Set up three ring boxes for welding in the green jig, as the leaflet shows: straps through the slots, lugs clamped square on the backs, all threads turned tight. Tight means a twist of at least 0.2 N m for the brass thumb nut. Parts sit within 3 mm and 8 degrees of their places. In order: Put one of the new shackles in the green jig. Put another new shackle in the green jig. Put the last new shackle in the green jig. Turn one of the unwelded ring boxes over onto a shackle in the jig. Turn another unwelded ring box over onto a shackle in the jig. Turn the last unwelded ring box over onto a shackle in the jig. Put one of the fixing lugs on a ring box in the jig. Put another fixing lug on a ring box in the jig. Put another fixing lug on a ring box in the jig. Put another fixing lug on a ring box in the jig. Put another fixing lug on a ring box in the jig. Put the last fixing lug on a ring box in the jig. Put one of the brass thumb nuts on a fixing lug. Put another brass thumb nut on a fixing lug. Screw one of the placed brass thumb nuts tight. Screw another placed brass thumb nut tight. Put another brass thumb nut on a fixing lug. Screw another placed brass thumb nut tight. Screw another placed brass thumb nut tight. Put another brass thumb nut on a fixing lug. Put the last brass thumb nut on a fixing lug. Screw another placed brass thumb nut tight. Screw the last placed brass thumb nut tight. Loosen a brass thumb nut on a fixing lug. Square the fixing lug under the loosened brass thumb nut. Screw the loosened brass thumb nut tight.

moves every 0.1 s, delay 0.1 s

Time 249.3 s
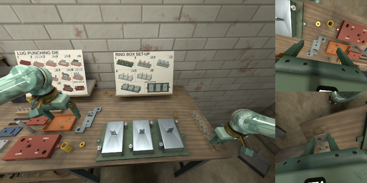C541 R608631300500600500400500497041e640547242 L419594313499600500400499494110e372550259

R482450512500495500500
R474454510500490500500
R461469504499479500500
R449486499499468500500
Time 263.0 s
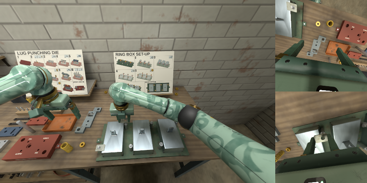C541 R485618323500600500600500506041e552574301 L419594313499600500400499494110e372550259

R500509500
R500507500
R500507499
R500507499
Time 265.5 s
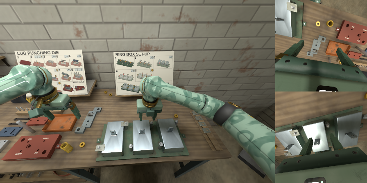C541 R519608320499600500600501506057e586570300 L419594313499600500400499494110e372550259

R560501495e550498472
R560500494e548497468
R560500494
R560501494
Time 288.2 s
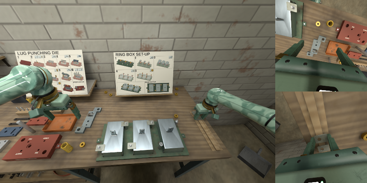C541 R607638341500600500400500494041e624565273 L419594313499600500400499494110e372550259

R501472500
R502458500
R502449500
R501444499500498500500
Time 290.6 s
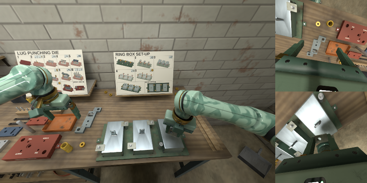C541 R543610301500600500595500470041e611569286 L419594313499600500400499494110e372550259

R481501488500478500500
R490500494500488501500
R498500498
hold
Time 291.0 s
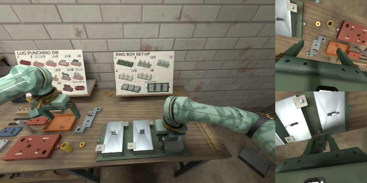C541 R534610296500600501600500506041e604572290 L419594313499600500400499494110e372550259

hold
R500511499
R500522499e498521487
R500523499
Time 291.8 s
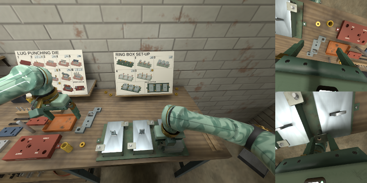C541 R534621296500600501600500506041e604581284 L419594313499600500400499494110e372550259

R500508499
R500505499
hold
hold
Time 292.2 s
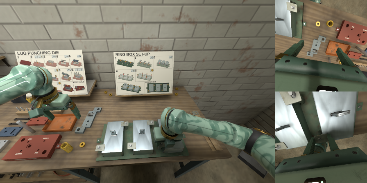C541 R534625296500600501600500506041e604584282 L419594313499600500400499494110e372550259

hold
R500499500500500500513
hold
hold
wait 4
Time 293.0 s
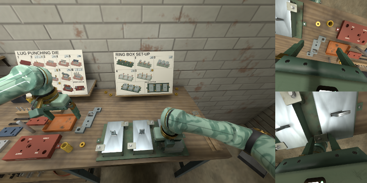C541 R534625296500600501600500506054e604583282 L419594313499600500400499494110e372550259

hold
R500493500
R500480500
R505468502
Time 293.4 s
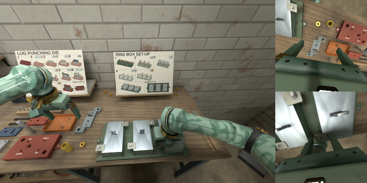C541 R534622296500600501600500506054e604583283 L419594313499600500400499494110e372550259

R513461507e511469513
R526467516500500500503e520474500
R539483526e528485484
R548495531e529492475
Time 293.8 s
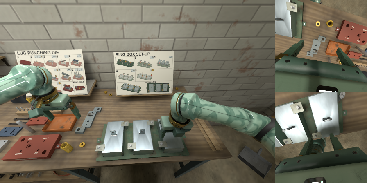C541 R542608301500600502600500506057e609571286 L419594313499600500400499494110e372550259

R550500532e527496473
R550501532e521496477
R550501533500500499500e517496481
R550500533e512496485
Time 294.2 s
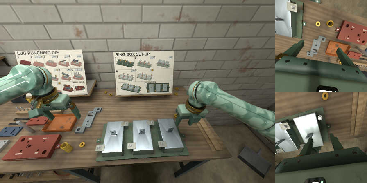C541 R563608315500600500600500506057e621569276 L419594313499600500400499494110e372550259

R549500533e508497489
R550500533e505498493
R550500532e502500498
R550500533
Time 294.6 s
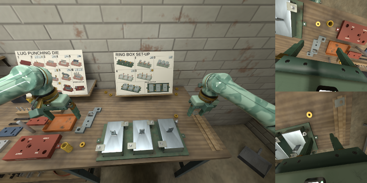C541 R585608329500600500600500506057e625568271 L419594313499600500400499494110e372550259

R550501533
R542511528
R530529520
R517538511
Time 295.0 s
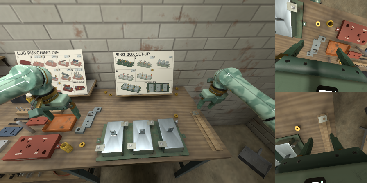C541 R604611342499600500600501506057e623568273 L419594313499600500400499494110e372550259

R506534505
R501523501
hold
hold
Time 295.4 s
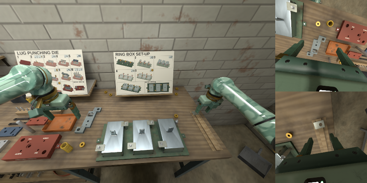C541 R607624344500600500600500506057e619575273 L419594313499600500400499494110e372550259

R500500500500501500500
hold
R499500500500500500500
hold
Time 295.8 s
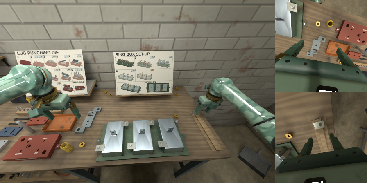C541 R607624344500600500600500505057e619575272 L419594313499600500400499494110e372550259

hold
R499499499
hold
hold
hold
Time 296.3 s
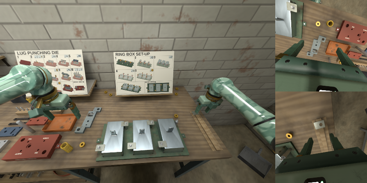C541 R607624344500600500600500505057e619575272 L419594313499600500400499494110e372550259

R500510508500499500500
R499520516500498500500
R498523518500498500500
R499522515
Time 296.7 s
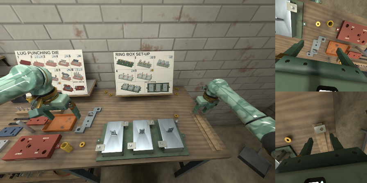C541 R607629348500600500600500507057e616577275 L419594313499600500400499494110e372550259

R500520509
R500516504501499499500
R499509501
hold
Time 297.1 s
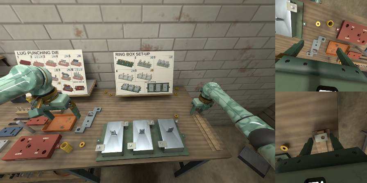C541 R607637351500600500600500508057e610580279 L419594313499600500400499494110e372550259

hold
R500499499500500500460
R500500500500500500460
R500500500500500500460
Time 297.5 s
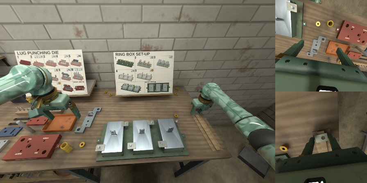C541 R607638351500600500600500508041e610580279 L419594313499600500400499494110e372550259

R500500500500500500490
R500500499500500500490
R500500499500500500490
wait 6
R501500500
hold
R501500500
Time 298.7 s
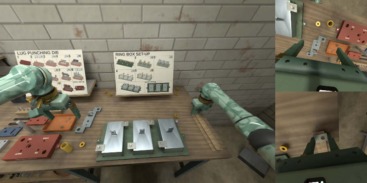C541 R607638351501600500600499508041e610580279 L419594313499600500400499494110e372550259

hold
hold
R500489499
R500476499
R501462500
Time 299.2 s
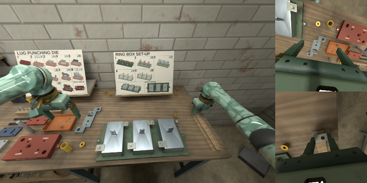C541 R607634351501600500600499508041e610580279 L419594313499600500400499494110e372550259

R500453499
R496450497
R489451494
R475465487
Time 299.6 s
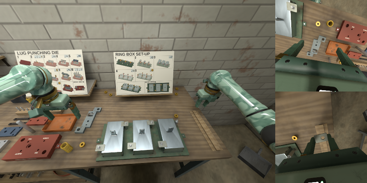C541 R606615350501600501600499508041e615573279 L419594313499600500400499494110e372550259

R462483480499501501500
R455495476
R452501474
R451503474
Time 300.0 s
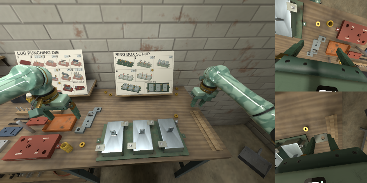C541 R589608342501600501600499507041e618569278 L419594313499600500400499494110e372550259

R452503474499501500500e494505504
R453502475e491505506
R456502477e490504508
R465502482
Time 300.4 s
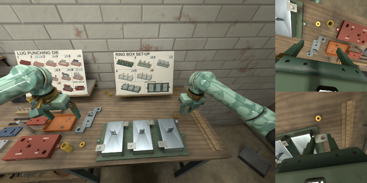C541 R569610332501600501600499507041e617571279 L419594313499600500400499494110e372550259

R475502487
R487500493500501501500
hold
hold
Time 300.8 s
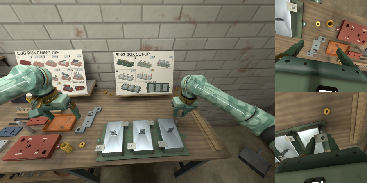C541 R561610327501600500600499506041e614572282 L419594313499600500400499494110e372550259

R500500499
R500502499
R500509499
R500517499
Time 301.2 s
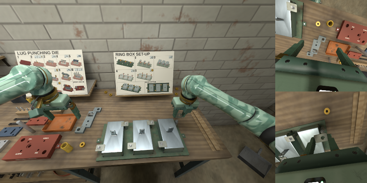C541 R561611327500600500600500506041e614572281 L419594313499600500400499494110e372550259

R501520499
R501518499
R500513499
R500509499
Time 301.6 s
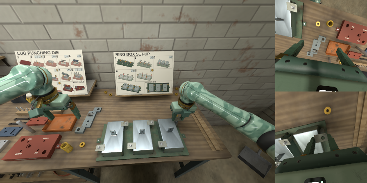C541 R561619327501600500600499506041e613577279 L419594313499600500400499494110e372550259

R500507500
R500507500
R500507500
R500507500
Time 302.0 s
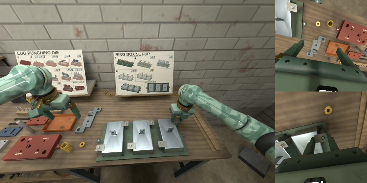C541 R561623327501600500600499506041e612579278 L419594313499600500400499494110e372550259

hold
hold
hold
hold
R500500499500500500513 L503502497500510500460
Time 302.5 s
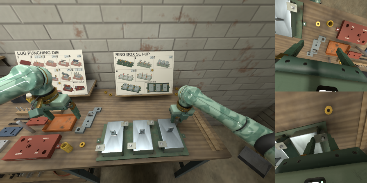C541 R561624327501600500600499506041e612580277 L419594313499600500400499494110e372550259

R500498499 L507505494500521500460
R500487499 L510508490500531500460
R500475500500501500500 L512509488499539500471
R501464502500508500500 L513510487499543499500
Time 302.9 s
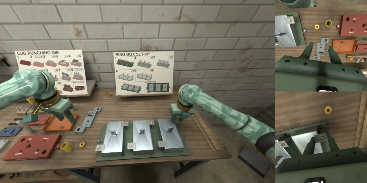C541 R561621327501600500600499506041e612579278 L422596310499600500405499530041e372552259

R502461505500516500489 L513511487500544499500
R503473509500528500500e502479512 L513511486500545499500e503516498
R505490511499538500500e499488508 L514510486499544500500e504517499
R505498513499543500500e498491506 L514511487499544500500
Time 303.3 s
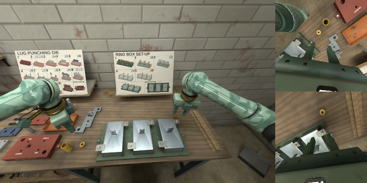C541 R562608330501600501597499474041e615569283 L428601304499600500444500583041e373557259

R505499514500543500500e499491506 L514511487500544499500
R504500513500543500500e499492505 L513513486500544499500
R504499513500544500500e499492505 L512518487499543500500
R504499513500543500500e498492505 L509532491499530500500
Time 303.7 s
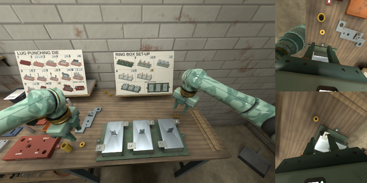C541 R564608336501600499561499421041e614565285 L433607299499600500506500600041e376565258

R505500513500543500500e498493505 L505545494500516500500
R505499513501543500500e498493505 L501541497500506500500
R504499512501544500500e498493505 L500530498500502500500
R504499513500543500500e497493505 L500515499
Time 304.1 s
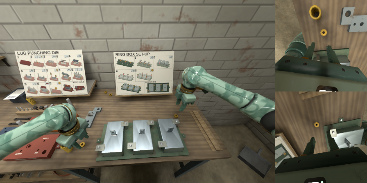C541 R566608341500600500499500400041e613562288 L435623297499600499529501596041e379577254

R505499513500543500500
R505499513500543500500
R505499513500543500500
R504499513501542500500
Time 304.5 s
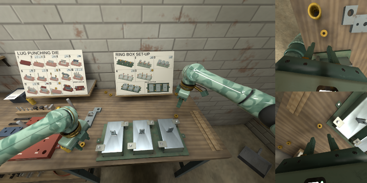C541 R568608347500600499439499421041e611559290 L435626297499600499529501596041e380579252

R505499513501543500500
R504501513500543500500
R504508512500540500500
R503525508501528500500
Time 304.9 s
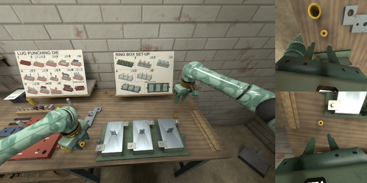C541 R569608353500600499403500474041e609556293 L435625297499600500529501596041e380579252

R502541504501515500500 L500500500
R501540501
R500529500500501500500
R499514499
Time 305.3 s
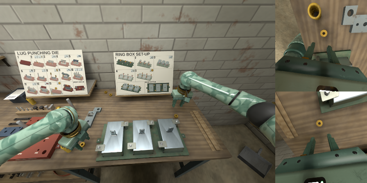C541 R570623355500600500400500495041e606561293 L435626297499600500529501596041e380579252

R499504499
hold
hold
R501507491 L492506502
R501514483 L484514505
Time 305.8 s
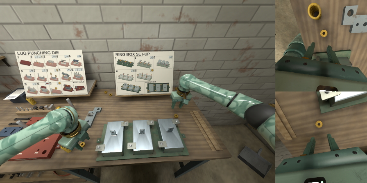C541 R570626355500600500400500495041e606563293 L435626297499600500529501596041e380579252

R501518480 L482517506
R501518482 L484518505501500499500
R500517487 L489516503
R500515494 L494514501
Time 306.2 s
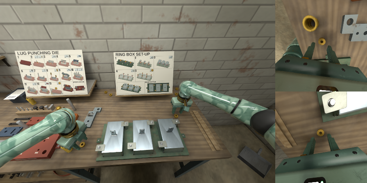C541 R571633347500600500400500494041e610566288 L428633299500600500529501596041e379580247

R500513498 L498513500
R500512499 L500511500
R500507499 L500507500
hold
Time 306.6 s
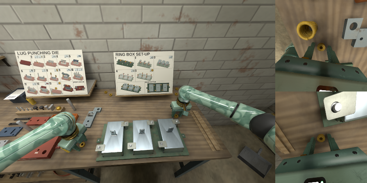C541 R571639346500600500400500494041e609569287 L427638300500600500529500596041e380582245

hold
R500499500501500500460 L500499499500500500460
hold
hold
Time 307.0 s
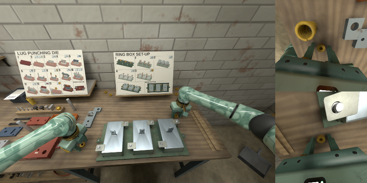C541 R571640346500600500400500494041e609570287 L427639300500600500528500596039e380582245

hold
hold
hold
R500487500 L501486500
R500472500 L501471500
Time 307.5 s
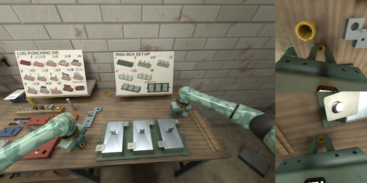C541 R571639346500600500400500494025e609569287 L427639299500600500528500596025e380582245

R501457499 L500456500
R500449498499499500500 L501447500500499500500
R500444499499496500500 L505443500499494500500
R500446498499490500500 L511447499499486500500
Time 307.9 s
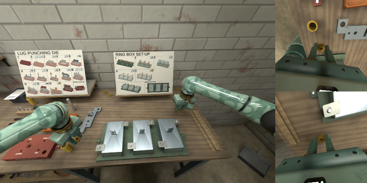C541 R571620346500600501400500493025e613562287 L428619300500600501527499596025e376573249

R498463495499476500500 L522465498499473500500
R497480493500462500500 L532483497499461500500
R497493492500456500500 L536495497500456501500e516499531
R496498491500456500500 L537498497500455501500e518500531
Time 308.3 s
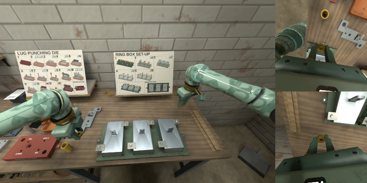C541 R570606344500600501412500453025e615555288 L438606299499600500482500598025e377565260

R496500491500456500500 L537500496500454500500e519497530
R496500491500456499500 L537500496501454500500e520495529
R496500491500456499500 L536499496501454500500e522494529
R496500492500456500500 L536499496501454500500e524493529
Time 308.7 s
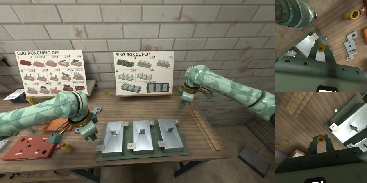C541 R568606340500600500459500409025e616558286 L454607297499600500424499566025e385564274

R496500491500456500500 L536500496500454500500e526491529
R496499491500456500500 L537500496501454500500e528490527
R497500491500455500500e499510496 L537500496501454500500e530490525
R496500492500456500500e499511496 L536499496501455499500e531489523
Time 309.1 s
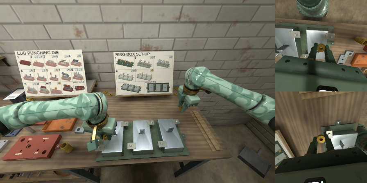C541 R566606336500600500525500403025e616561285 L470607295499600500400499502025e397560286

R496500491500456500500e499510497 L536500497501455499500e532488522
R497499492500458500500 L535499497501456500500e533480521
R497500493500466500500 L529499497501464500500e531446521
R498500494500474500500 L522498497501474499500e534408516
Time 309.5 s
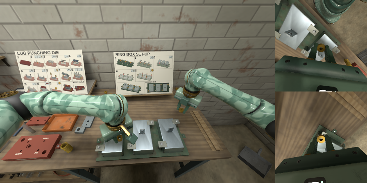C541 R565606333500600500578500437025e616565283 L485607293499600500419499441025e412553296

R498500495500478500500e501504499 L517497500501478498500e546390503
R498499496500479500500e499503498 L516497502501479498500e558398488
R498498494501471500500 L514501503501481498500e560425481
R497500492501462500500 L512508502501485498500e555454481
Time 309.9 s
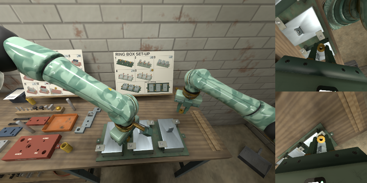C541 R564606331500600500595500468025e615567283 L492607293499600500442499419025e432512298

R496500492500458500500 L507507502501491499500e535478488
R496501492500459500500 L502502501e513492495
R496505493500469500500
R498510496500481500500
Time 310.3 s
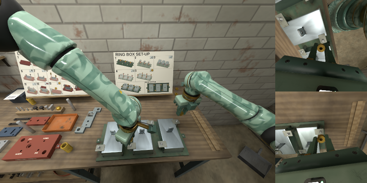C541 R562607328500600500596500527025e614571281 L494610293499600500452500412025e448500293

R499508498500491500500
R500504499500497500500
hold
hold
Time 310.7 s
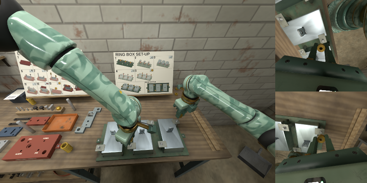C541 R562610327500600500592500539025e613574280 L494610293499600500452500412025e447500293

R500499499500500500500
hold
R500503500 L500503499
R499511500 L500511497e514501499
R499517500 L500518496e524500497
R501516500 L500518496e527500495
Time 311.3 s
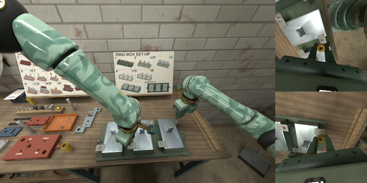C541 R562612327500600500592500539025e613576279 L495613292499600500452500412025e450500293

R501513499 L500514497e521501496
R499508499 L499509498e513502498
R499506500 L499507499
R500505500 L499506499
